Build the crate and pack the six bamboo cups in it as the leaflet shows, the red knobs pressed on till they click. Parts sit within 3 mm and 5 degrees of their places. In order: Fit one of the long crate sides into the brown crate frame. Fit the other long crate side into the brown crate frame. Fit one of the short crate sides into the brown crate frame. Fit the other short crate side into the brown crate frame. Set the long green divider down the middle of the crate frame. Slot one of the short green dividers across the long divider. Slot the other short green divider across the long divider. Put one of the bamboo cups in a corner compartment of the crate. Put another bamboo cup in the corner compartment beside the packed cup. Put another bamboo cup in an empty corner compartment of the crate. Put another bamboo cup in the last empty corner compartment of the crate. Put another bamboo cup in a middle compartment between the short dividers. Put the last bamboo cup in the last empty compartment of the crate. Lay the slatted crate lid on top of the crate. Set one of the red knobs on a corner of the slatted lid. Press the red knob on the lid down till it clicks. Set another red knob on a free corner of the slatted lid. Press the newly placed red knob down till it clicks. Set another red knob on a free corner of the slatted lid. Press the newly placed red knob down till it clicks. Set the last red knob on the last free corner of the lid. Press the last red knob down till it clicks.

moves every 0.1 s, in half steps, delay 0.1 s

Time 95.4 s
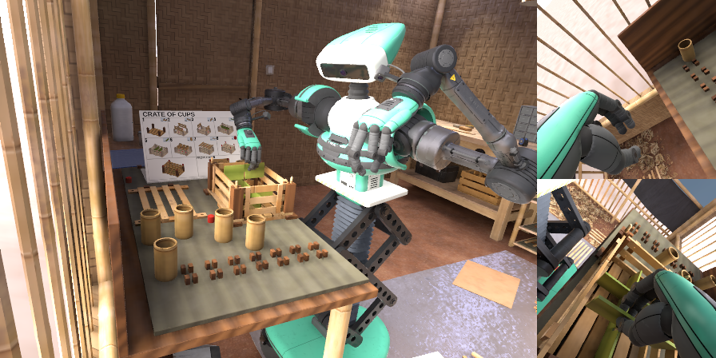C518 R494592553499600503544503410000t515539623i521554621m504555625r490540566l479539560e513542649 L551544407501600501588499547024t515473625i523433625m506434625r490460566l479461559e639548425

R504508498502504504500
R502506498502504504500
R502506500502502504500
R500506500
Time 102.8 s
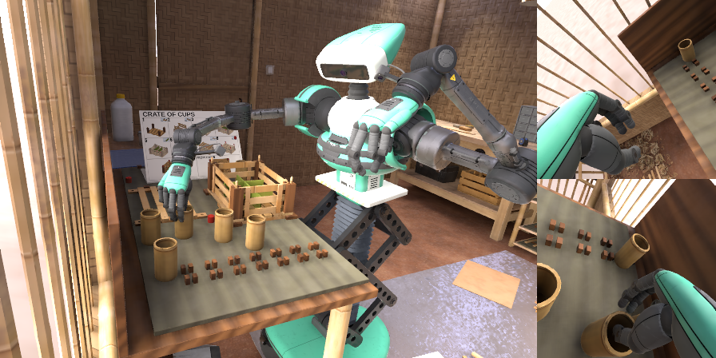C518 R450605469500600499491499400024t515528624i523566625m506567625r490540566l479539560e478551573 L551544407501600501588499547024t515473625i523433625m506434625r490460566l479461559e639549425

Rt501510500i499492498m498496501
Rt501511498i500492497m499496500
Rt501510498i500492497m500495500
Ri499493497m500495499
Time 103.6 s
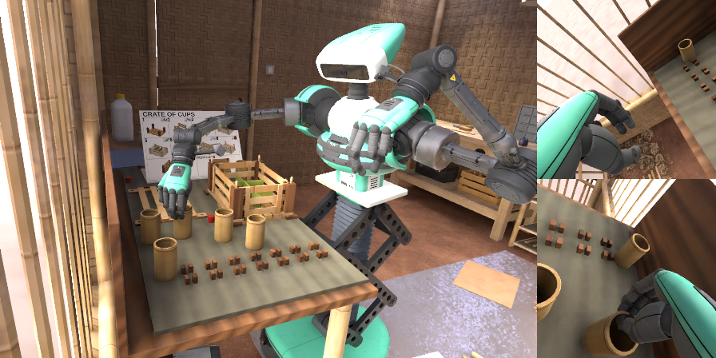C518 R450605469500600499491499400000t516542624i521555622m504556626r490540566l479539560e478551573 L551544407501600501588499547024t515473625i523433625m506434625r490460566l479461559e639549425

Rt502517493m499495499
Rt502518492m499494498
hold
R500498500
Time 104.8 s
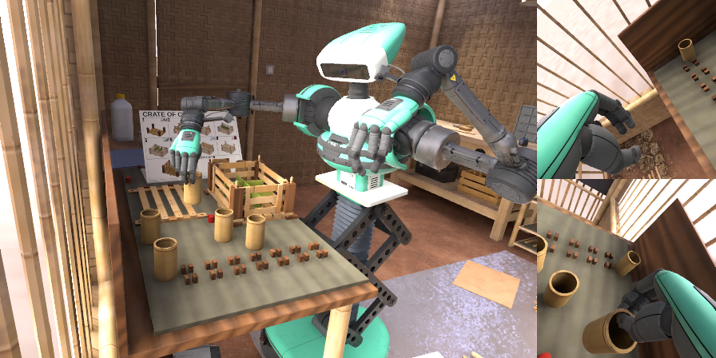C518 R455581485499600498501498400000t516544623i521557623m503555626r490540566l479539560e477542588 L551544407501600501588499547024t515473625i523433625m506434625r490460566l479461559e639548425

R541456622502478498500
R543458622502476498500
R543460622502476498500e535490596
R543462624502476498500e543488594
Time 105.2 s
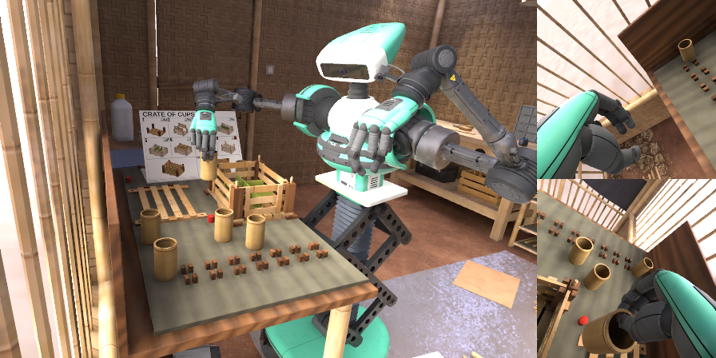C518 R463571510500600498517498402000t516544623i521557623m503555626r490540566l479539560e481541610 L551544407501600501588499547024t515473625i523433625m506434625r490460566l479461559e639548425

R543472626502474498500e551492591
R543486624502474498500
R538516614502478498500
R533546598502482498500
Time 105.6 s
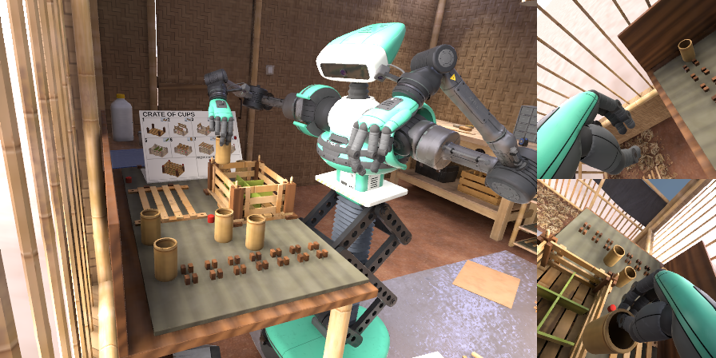C518 R472566536500600498534499406000t516544623i521557623m503555626r490540566l479539560e492540630 L551544407501600501588499547024t515473625i523433625m506434625r490460566l479461559e639548425

R524570569502486498500
R514580539502492498500
R505568518502496498500
R500546506
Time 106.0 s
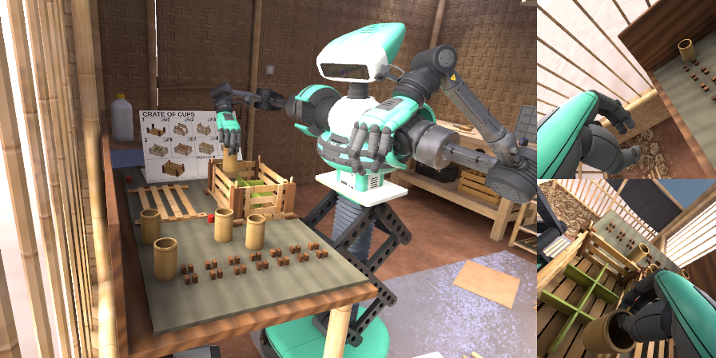C518 R477580548501600499541499409000t516544623i521557623m503555626r490540566l479539560e503542641 L551544407501600501588499547024t515473625i523433625m506434625r490460566l479461559e639548425

R500522500
hold
hold
R500516504
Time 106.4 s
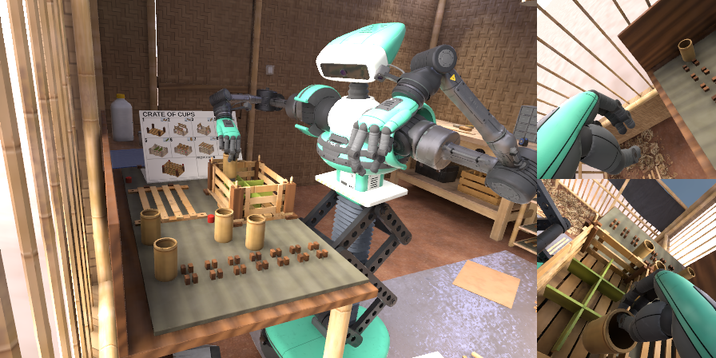C518 R476584548501600499542499409000t516544623i521557623m503555626r490540566l479539560e503543642 L551544407501600501588499547024t515473625i523433625m506434625r490460566l479461559e639548425

R498534506500500502500
R498552506
R500560504
R500554500
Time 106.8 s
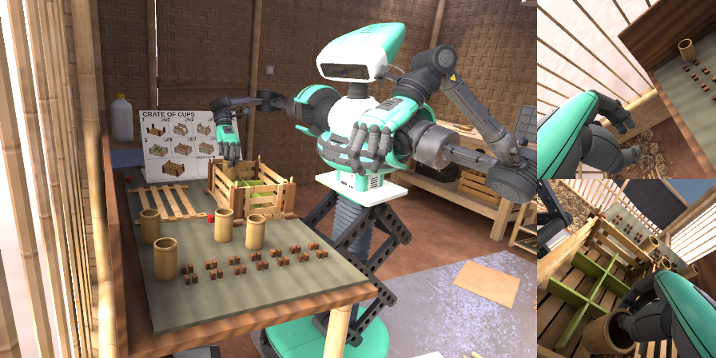C518 R476591549501600499542499409000t516544623i521557623m503555626r490540566l479539560e504543643 L551544407501600501588499547024t515473625i523433625m506434625r490460566l479461559e639548425

R500542500
R500530500
R500522500
R500512500
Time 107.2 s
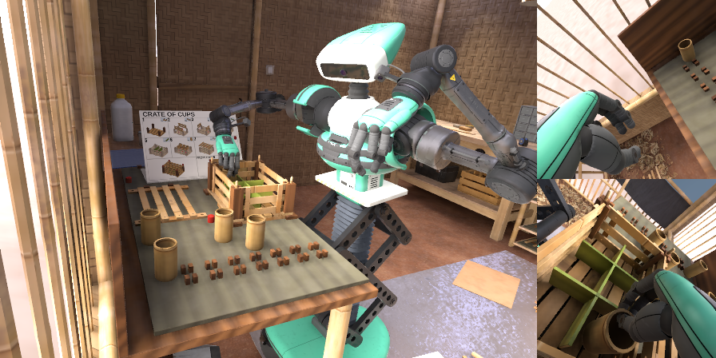C518 R476599549501600499542499409000t516544623i521557623m503555626r490540566l479539560e504545642 L551544407501600501588499547024t515473625i523433625m506434625r490460566l479461559e639548425

hold
hold
Rt499501500i500496499m501499500
Rt500501500i500499500m500499500
Rt500499500i500501500m500501500
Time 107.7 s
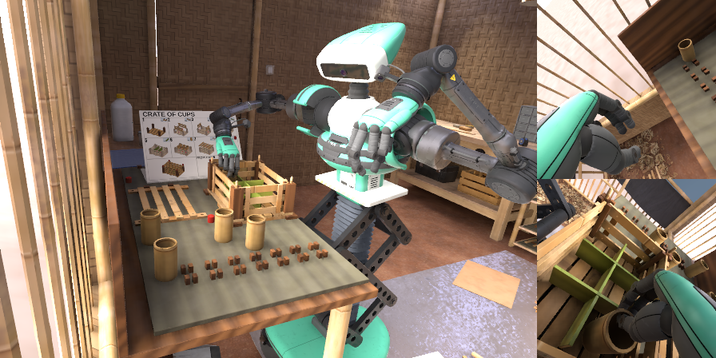C518 R476600549500600499542499409000t516543623i522557623m503556626r490540566l479539560e504545642 L551544407501600501588499547024t515473625i523433625m506434625r490460566l479461559e639548425

Rt500500499i500502500m499502500
R500502500t500499500i500503500m499503500
Rt500498500i500503500m499503500
R500500500t500488500i500510501m501509499
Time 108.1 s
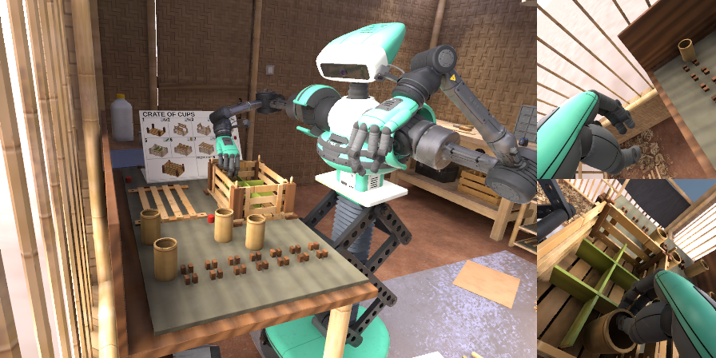C518 R476600549500600499542499409002t516542623i522559623m502558626r490540566l479539560e504545642 L551544407501600501588499547024t515473625i523433625m506434625r490460566l479461559e639548425

R500496500t500487501i501510502m502508499
R500482500t499489501i502508502
R500466500i502502501m503502500
R500446500i501499500
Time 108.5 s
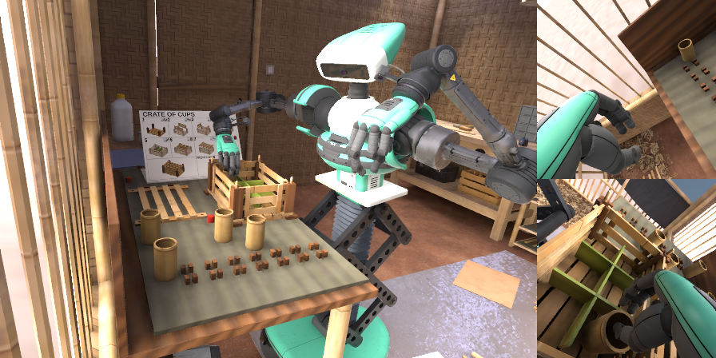C518 R476597549500600499542499409024t515529624i523570625m504566625r490540566l479539560e504545642 L551544407501600501588499547024t515473625i523433625m506434625r490460566l479461559e639548425

R502432500t500499500i500497500
R502442500t500499500i500497500
R500464500500500500500
R500484500
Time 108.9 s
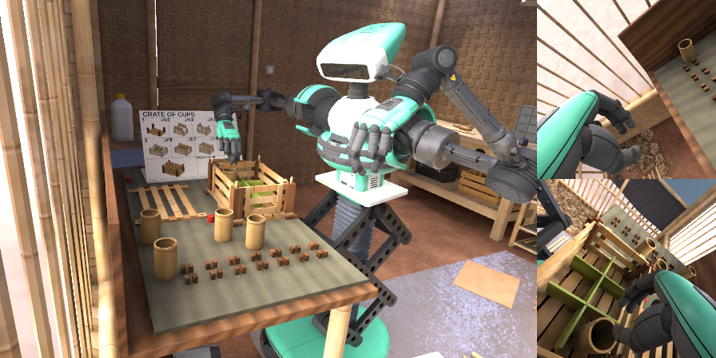C518 R476585549500600499542499409024t515528624i524567625m506566626r490540566l479539560e504543643 L551544407501600501588499547024t515473625i523433625m506434625r490460566l479461559e639548425

hold
hold
hold
B499498496
B498495484
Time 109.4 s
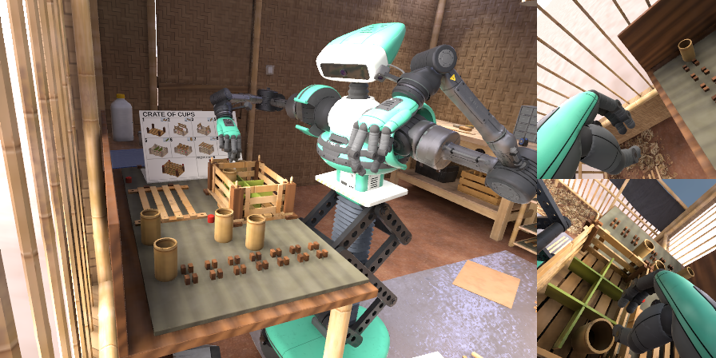C518 R476583549500600499542499409024t515528624i524566625m506566626r490540566l479539560e504543643 L551544407501600501588499547024t515473625i523433625m506434625r490460566l479461559e639548425

B496490467
B495486450
B493483439
B492481432
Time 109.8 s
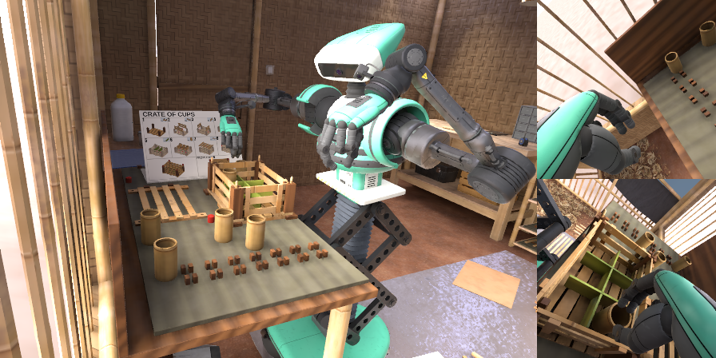C518 R477583566500600499532499405024t515528624i524566625m506566626r490540566l479539560e512543653 L536544416501600501593499537024t515473625i523433625m506434625r490460566l479461559e628548424

B492481431
B493482434
B493484443
B495488456
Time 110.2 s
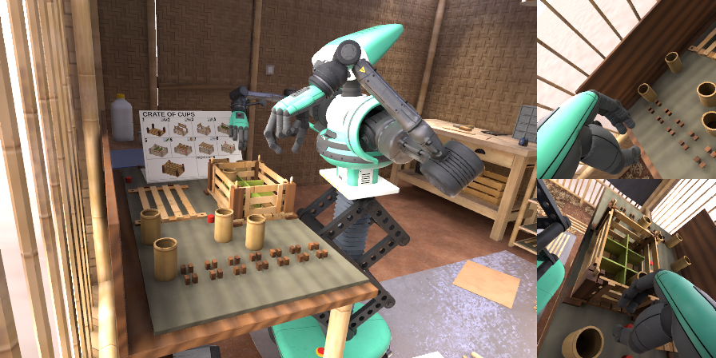C518 R483584596500600499513499401024t515528624i524566625m506566626r490540566l479539560e535543674 L512544438501600500598499519024t515473625i523433625m506434625r490460566l479461559e604548427

B497493472
hold
hold
hold
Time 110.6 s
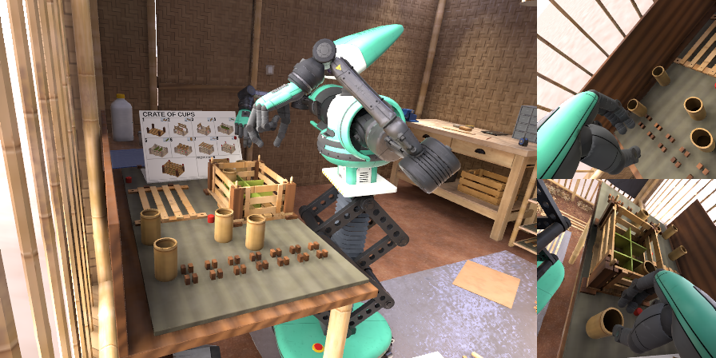C518 R487584606500600499506499400024t515528624i524566625m506566626r490540566l479539560e547543682 L505544446501600500599499512024t515473625i523433625m506434625r490460566l479461559e592548430

hold
hold
R500494500500498500500
R497490490500496500500
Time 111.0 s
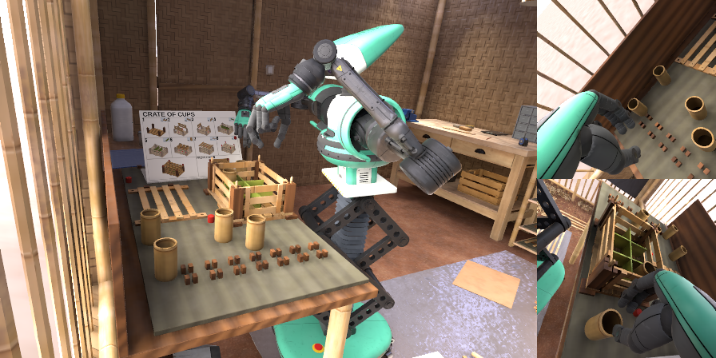C518 R487583605500600499506499400024t515528624i524566625m506566626r490540566l479539560e546543682 L505544446501600500599499512024t515473625i523433625m506434625r490460566l479461559e593548430

R493508474500492500500
R486532465498488500500
R486556465498486498500
R490568470500488498500
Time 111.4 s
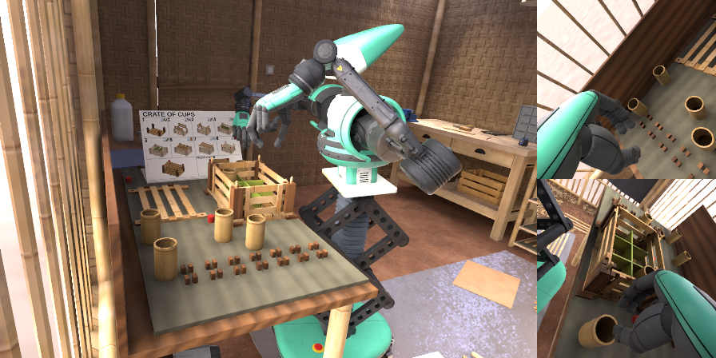C518 R485586600500600498513498401024t515528624i524566625m506566626r490540566l479539560e541544680 L505544445501600500599499512024t515473625i523433625m506434625r490460566l479461559e593548430

R495558482500494500500
R498538494
R500518500
R502508500
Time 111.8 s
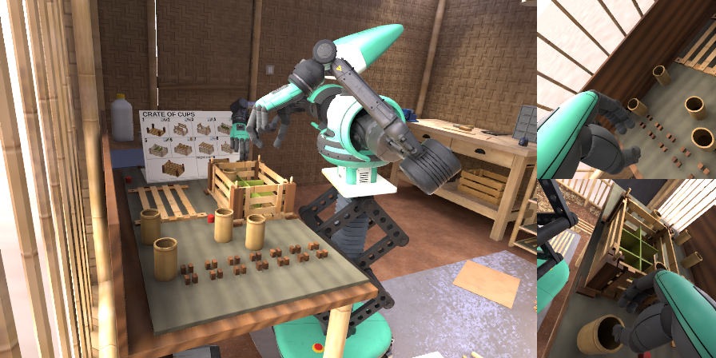C518 R484596596501600498517498401024t515528624i524566625m506566626r490540566l479539560e536547678 L505544445501600500599499512024t515473625i523433625m506434625r490460566l479461559e593548430

hold
hold
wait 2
R500500498
hold
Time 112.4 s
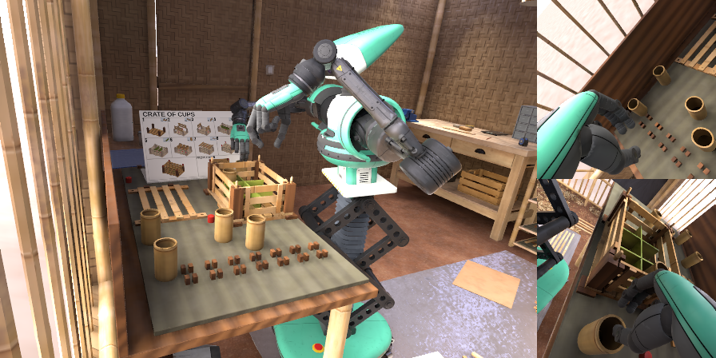C518 R484597596501600498517498401024t515528624i524566625m506566626r490540566l479539560e536547678 L505544445501600500599499512024t515473625i523433625m506434625r490460566l479461559e593548430

R498502498
hold
hold
hold
R500510500
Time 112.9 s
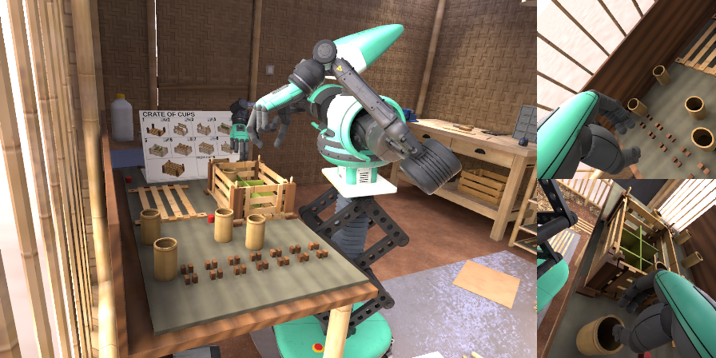C518 R484597596501600498517498401024t515528624i524566625m506566626r490540566l479539560e536548678 L505544445501600500599499512024t515473625i523433625m506434625r490460566l479461559e593548430

R500522500
R500532500
R500534500
R502530500
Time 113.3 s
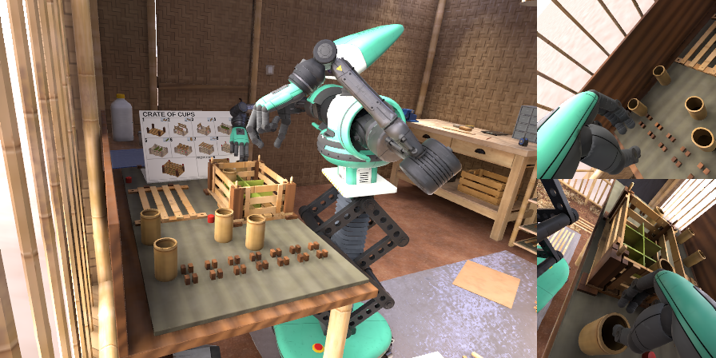C518 R484601596501600498517498401024t515528624i524566625m506566626r490540566l479539560e536548677 L505544445501600500599499512024t515473625i523433625m506434625r490460566l479461559e593548430

R500522500
R500512500
hold
hold
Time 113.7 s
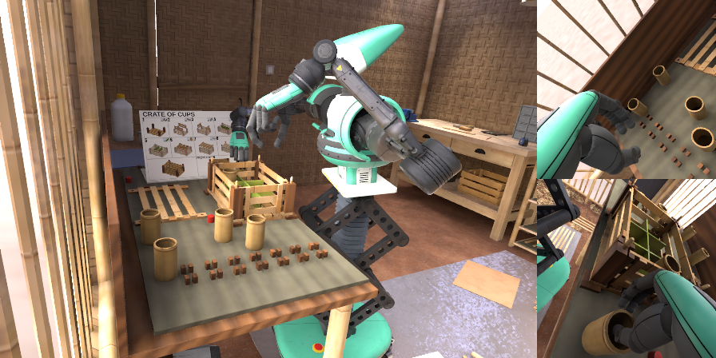C518 R484605596501600498517498401024t515528624i524566625m506566626r490540566l479539560e536549677 L505544445501600500599499512024t515473625i523433625m506434625r490460566l479461559e593548430

Rt501507500i498496500m498495500
Rt501509500i498492498m498496501
Rt501510500i498492498m498496501
Rt501511498i499492497m499496500
Rt501510498i499493498m500495500
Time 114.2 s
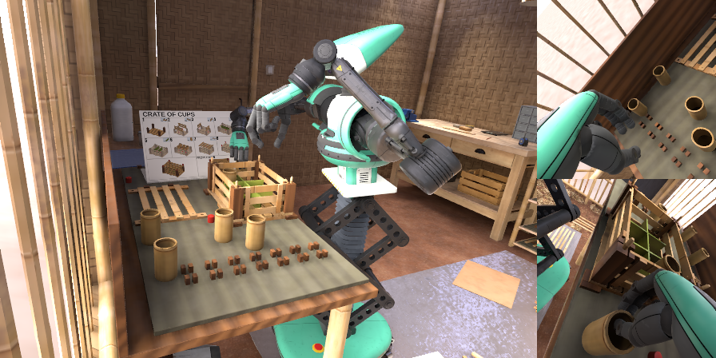C518 R484605596501600498517498401009t516537625i521558623m504562627r490540566l479539560e536549677 L505544445501600500599499512024t515473625i523433625m506434625r490460566l479461559e593548430

Ri500493497m500495499
Rt501507498i500493497m501495499
Rt501509497
Rt501513495
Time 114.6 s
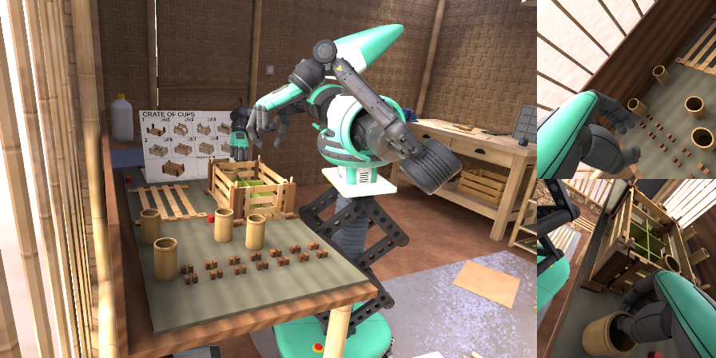C518 R484605596501600498517498401000t516542624i522555622m504556626r490540566l479539560e536549677 L505544445501600500599499512024t515473625i523433625m506434625r490460566l479461559e593548430

Rt501515494m500497500
Rt501517493m499496499
Rt501518492m499494498
R500500500
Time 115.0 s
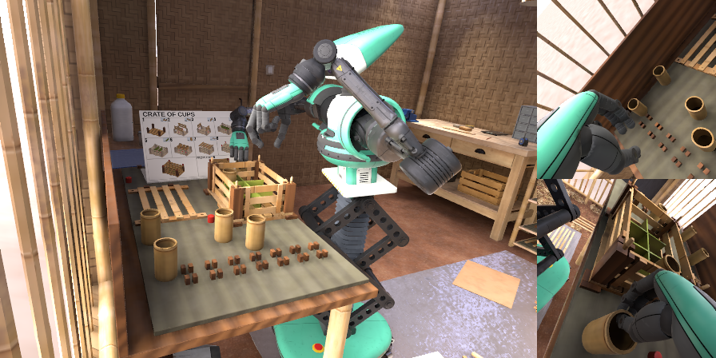C518 R484605596501600498517498401000t516544623i522556622m503556626r490540566l479539560e536549677 L505544445501600500599499512024t515473625i523433625m506434625r490460566l479461559e593548430

R500486500
R502466500500498500500
R504434496
R503404488500498500500
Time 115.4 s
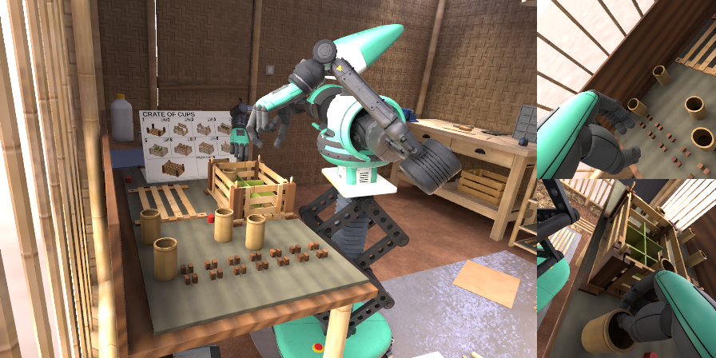C518 R484600596501600498517498402000t516544623i522557622m503555626r490540566l479539560e536549677 L505544445501600500599499512024t515473625i523433625m506434625r490460566l479461559e593548430

R509386473500494500500e479474491
R516384457500490500500e465474482
R522396435500488500500e448476471
R529416416500484500500
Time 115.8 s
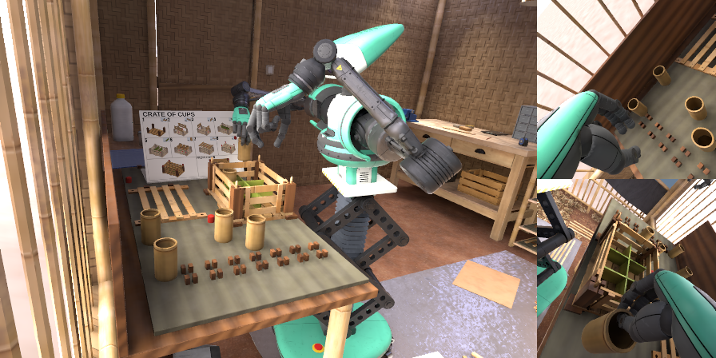C518 R486576589500600498522498402000t516544623i522557622m503555626r490540566l479539560e532544676 L505544446501600500599499512024t515473625i523433625m506434625r490460566l479461559e593548430

R534444398500480498500
R538472390500478498500
R535514402500480500500
R528550422500484500500
